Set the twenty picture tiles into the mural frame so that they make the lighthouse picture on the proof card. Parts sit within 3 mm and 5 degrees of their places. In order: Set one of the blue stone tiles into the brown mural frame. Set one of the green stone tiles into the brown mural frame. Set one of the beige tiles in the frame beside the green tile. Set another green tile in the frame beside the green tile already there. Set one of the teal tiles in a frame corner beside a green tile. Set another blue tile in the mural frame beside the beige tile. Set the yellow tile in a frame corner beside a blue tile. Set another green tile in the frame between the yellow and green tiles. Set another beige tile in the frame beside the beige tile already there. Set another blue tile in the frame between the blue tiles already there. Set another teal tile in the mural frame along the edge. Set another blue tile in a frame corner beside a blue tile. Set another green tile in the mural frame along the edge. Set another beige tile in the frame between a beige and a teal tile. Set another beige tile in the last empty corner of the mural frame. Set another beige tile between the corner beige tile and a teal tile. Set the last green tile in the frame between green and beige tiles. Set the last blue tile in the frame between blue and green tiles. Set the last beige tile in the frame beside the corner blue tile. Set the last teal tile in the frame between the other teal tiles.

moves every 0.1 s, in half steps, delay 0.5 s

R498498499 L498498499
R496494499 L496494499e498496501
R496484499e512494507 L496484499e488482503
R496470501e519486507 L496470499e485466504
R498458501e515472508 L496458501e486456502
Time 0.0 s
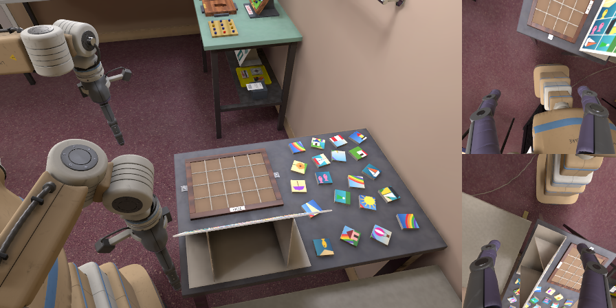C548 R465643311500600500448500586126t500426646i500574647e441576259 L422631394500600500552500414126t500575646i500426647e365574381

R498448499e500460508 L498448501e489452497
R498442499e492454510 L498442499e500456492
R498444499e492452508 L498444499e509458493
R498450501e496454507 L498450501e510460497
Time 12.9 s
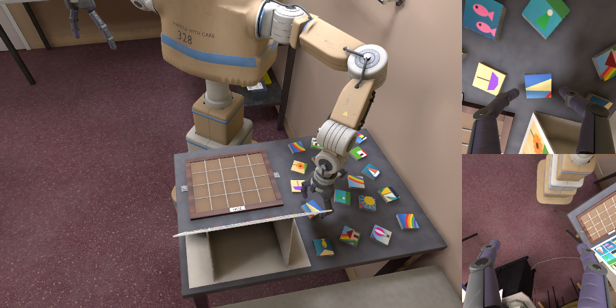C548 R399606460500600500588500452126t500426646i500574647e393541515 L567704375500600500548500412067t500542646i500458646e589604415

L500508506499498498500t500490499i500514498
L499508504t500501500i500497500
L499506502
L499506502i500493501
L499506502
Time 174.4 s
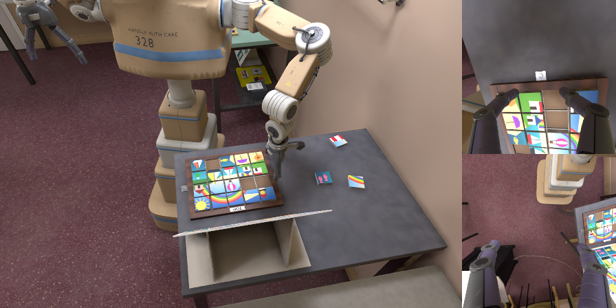C548 R382606434500600500599500485126t500426646i500574647e357541484 L542700410504599514507514401068t500542646i500458646e560601440

L627504488491512488500e505528505
L614508485491512488500e493532491
L594516489493510489500e481540482
L574520490495508491500e468548474
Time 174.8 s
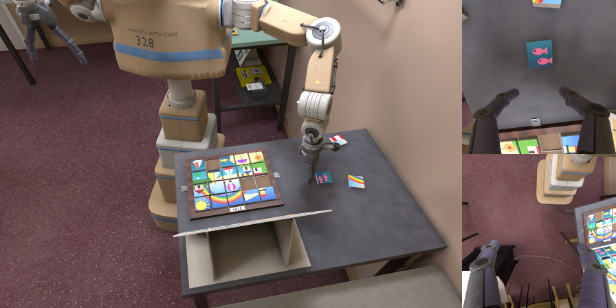C548 R382606434500600500599500485126t500426646i500574647e357541484 L571700407512599507498507400068t500542646i500458646e568601447

L546516494496506493500
L526510497
L511502501498502499500
hold
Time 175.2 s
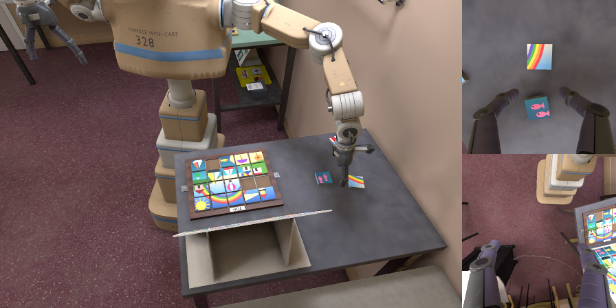C548 R382606434500600500599500485126t500426646i500574647e357541484 L599702403519598500489502401068t500542646i500458646e570607449

hold
hold
hold
hold
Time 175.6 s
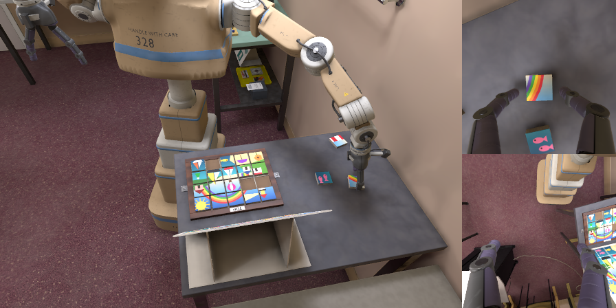C548 R382606434500600500599500485126t500426646i500574647e357541484 L611706402523597497485501401068t500542646i500458646e565614445

hold
L495496505
hold
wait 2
L495512505t500488500i500512500
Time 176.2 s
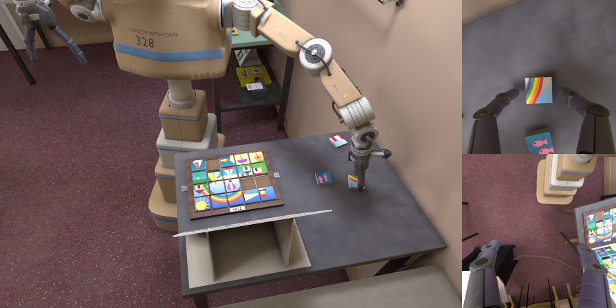C548 R382606434500600500599500485126t500426646i500574647e357541484 L612706402523597496484500401068t500542646i500458646e565615445

L495526505
L495520504t500488500i500512500
L497504503t500489500i500512500
Lt500498499i500504499
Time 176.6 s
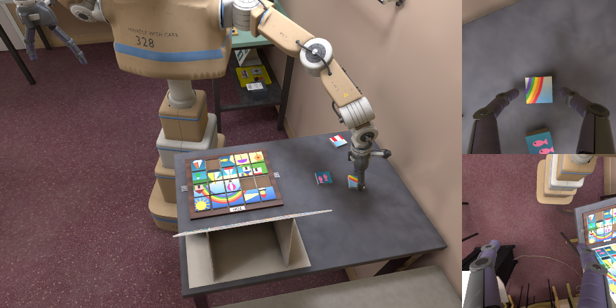C548 R382606434500600500599500485126t500426646i500574647e357541484 L612706402523597496484500401068t500542646i500458646e565615446

L497496505t500495498i500511497
Lt500491497i500518495
L497494505i500516496
L497482505t500488497i500516496
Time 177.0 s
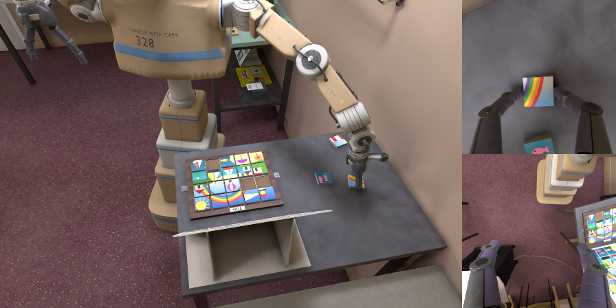C548 R382606434500600500599500485126t500426646i500574647e357541484 L611710402523597496484500401048t500531646i500467647e563618445

L495472504499498498500
L478464504500488500500
L455462504500476500500
L426462504498458501500
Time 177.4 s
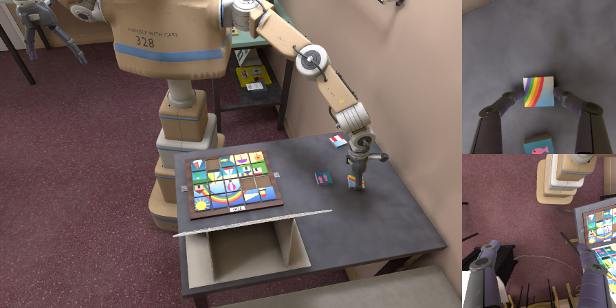C548 R382606434500600500599500485126t500426646i500574647e357541484 L611710402523597496484500401046t500531646i500469646e563618445

L404466504498444501500
L382476501498432501500
L371488500498426499500
L368496503500424500500e449506456
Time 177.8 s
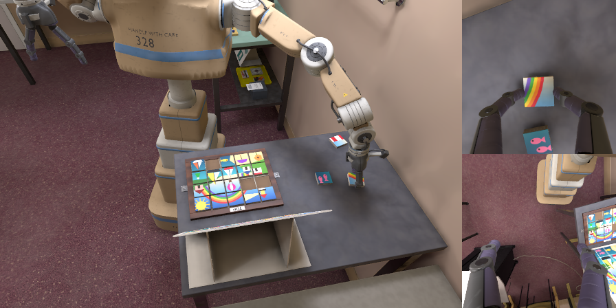C548 R382606434500600500599500485126t500426646i500574647e357541484 L609705402524597497490500401045t500531646i500469646e565614446

L366498504500422500500e438500449
L364498502500420500500e428488449
L364496502500420500500e427490452
L368496503499422498500e426492458
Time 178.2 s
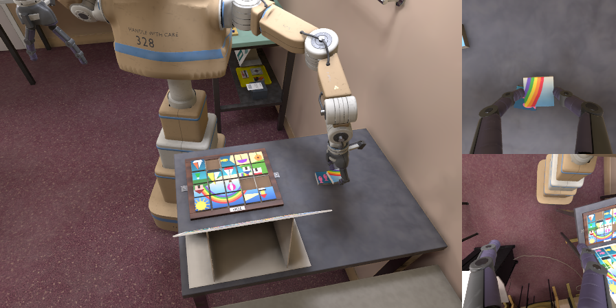C548 R382606434500600500599500485126t500426646i500574647e357541484 L588700401523597505531498405045t500531646i500469646e566608446

L371500504499422498500e427492462
L374502501499424498500e427498468
L387506502500432500500e437506476
L407510503500444500500e450512485
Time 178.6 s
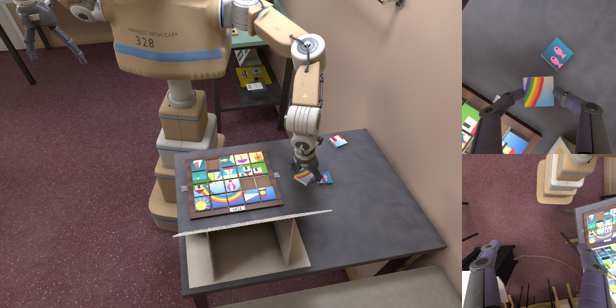C548 R382606434500600500599500485126t500426646i500574647e357541484 L560700401518597516577496437045t500531646i500469646e556608437

L431510505500456500500e464512489
L452508505500470500500
L472502504500482500500
L488498503
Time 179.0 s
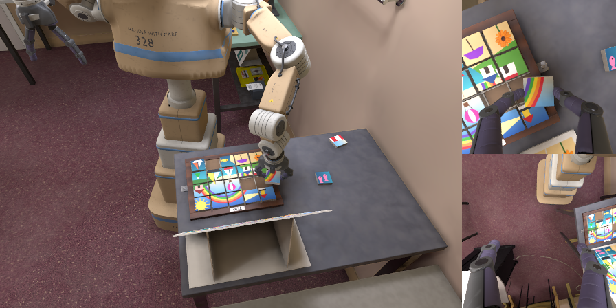C548 R382606434500600500599500486126t500426646i500574647e357541484 L533701401509597523599494486045t500531646i500469646e542606430

hold
hold
hold
hold
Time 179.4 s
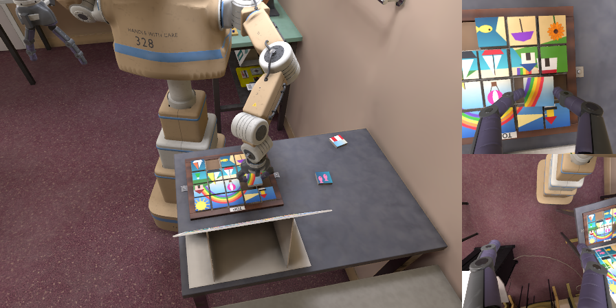C548 R382606434500600500599500485126t500426646i500574647e357541484 L520703401503597525599493514045t500531646i500469646e535608427

hold
L501498504
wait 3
L501504502
L500512500
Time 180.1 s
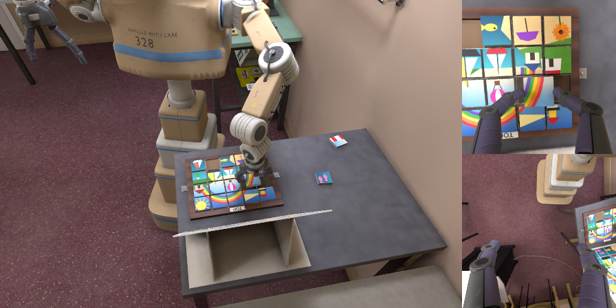C548 R382606434500600500599500485126t500426646i500574647e357541484 L519703401502597525598494516045t500531646i500469646e534608427

L501514502
L501510502
L499506502
hold
L499498504
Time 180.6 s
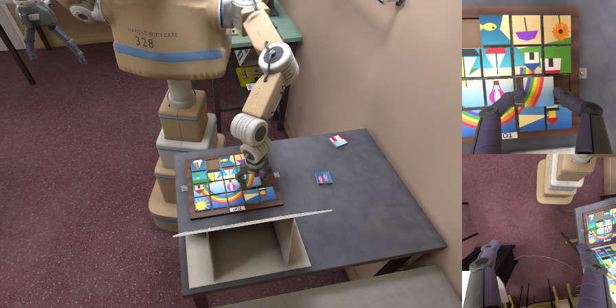C548 R382606434500600500599500485126t500426646i500574647e357541484 L520704400502597525598494516045t500531646i500469646e534609427

hold
hold
Lt500494499i500508499
L499496504499500502500t500501500i500501500
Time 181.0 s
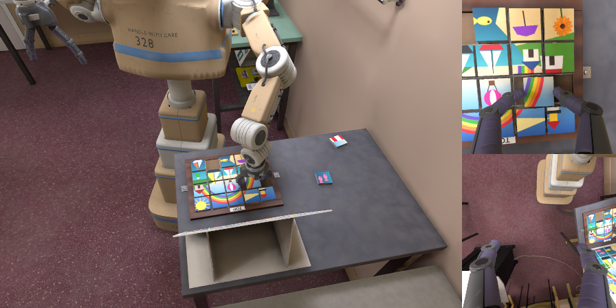C548 R382606434500600500599500485126t500426646i500574647e357541484 L520707400502597525599494516045t500531646i500469646e533611427

L502496506498500515500t500502500i500498500
L504494507496500530500t500503500i500497500
L506492507494500537500t500502500
L503488503495498535500
L492490500496498522500t500501500
L481494499t500501500i500499500
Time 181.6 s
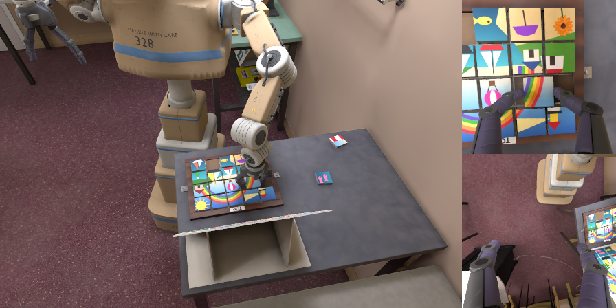C548 R382606434500600500599500485126t500426646i500574647e357541484 L519707400501597524599495516048t500532646i500468646e533611427

L477496500
L480496501
L488496503
L495496504
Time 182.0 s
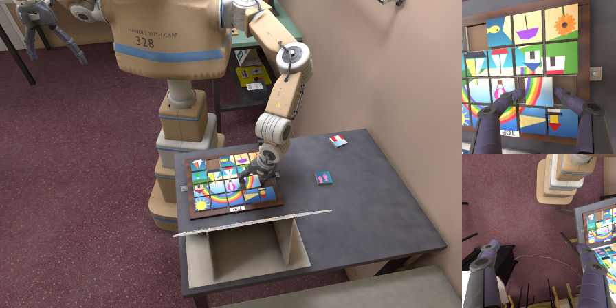C548 R382606434500600500599500485126t500426646i500574647e357541484 L520706401478595521597519516052t500534646i500466646e546611432

hold
hold
hold
L501488502t500507500i500493500
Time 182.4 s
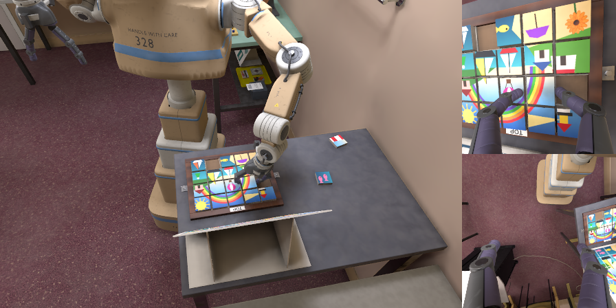C548 R382606434500600500599500485126t500426646i500574647e357541484 L516706400476595520596521516053t500535646i500465646e546611432

L505478505
L518476514
L534480524500502500500
L560482537500504500500
L582484548498506501500
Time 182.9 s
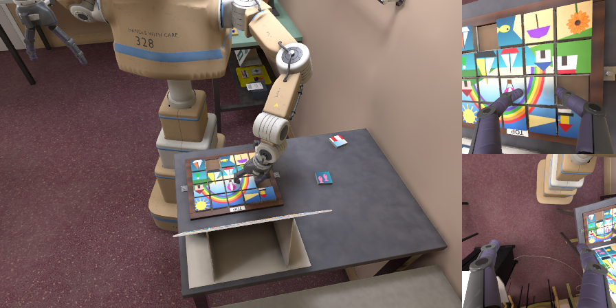C548 R382606434500600500599500485126t500426646i500574647e357541484 L516705400476595520596521516054t500535646i500465646e546611432

L601488559496512501500
L609492565494518500500
L614494566492524500500e566482565
L614496568489530499500
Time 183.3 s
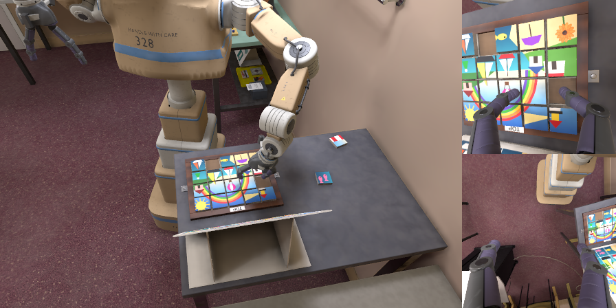C548 R382606434500600500599500485126t500426646i500574647e357541484 L521702403476595520597521515067t500542646i500459646e551609434

L609496565487536499500
L612498567485540498500
L614496566482548497500
L612496567484554496500
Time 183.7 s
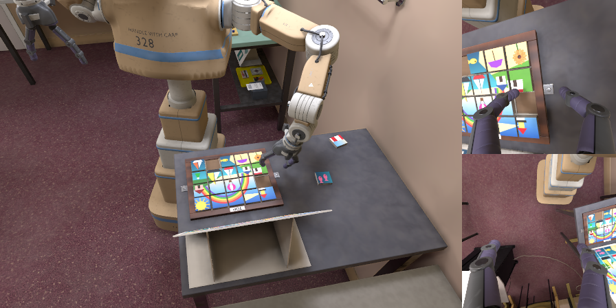C548 R382606434500600500599500485126t500426646i500574647e357541484 L543700415478596519598521505067t500542646i500459646e567606446

L612498567484562494500
L610502567481566493500
L607506564483568490500
L599510558485568490500
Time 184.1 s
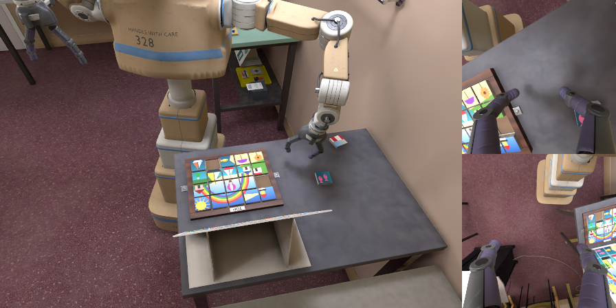C548 R382606434500600500599500485126t500426646i500574647e357541484 L567700429483597514595520477067t500542646i500459646e579604463

L579514547487558491500
L557516534492546492500
L538514525494532493500
L521508515496520495500
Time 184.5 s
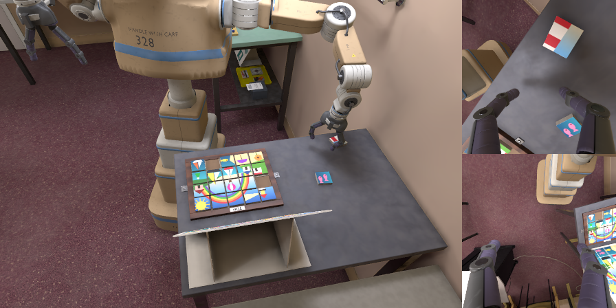C548 R382606434500600500599500485126t500426646i500574647e357541483 L591701442491599507576511436067t500542646i500459646e586605481

L508502508
hold
hold
hold
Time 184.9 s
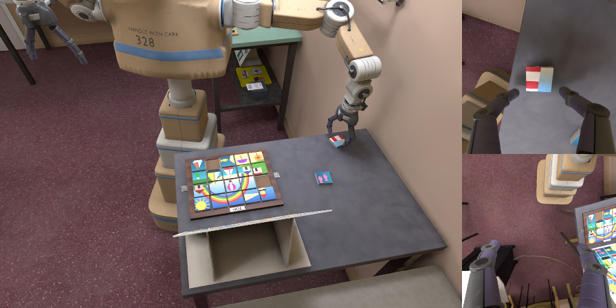C548 R382606434500600500599500485126t500426646i500574647e357541483 L607705451498600501546502411067t500542646i500459646e588606492

hold
hold
L496496499
hold
hold
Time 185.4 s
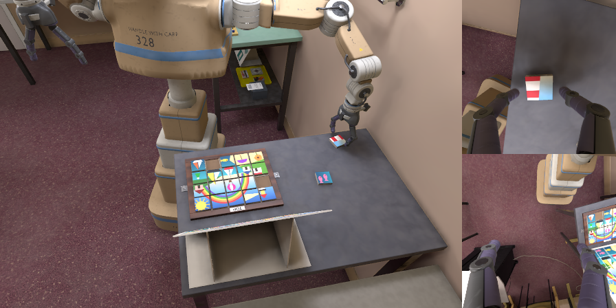C548 R382606434500600500599500485126t500426646i500574647e357541483 L609706452500600500541500409067t500542646i500459646e588606493

hold
L498512501t500488500i500512500
L498526501
L498520501t500488500i500512500
L497506503t500490500i500511500
Lt500498499i500504499
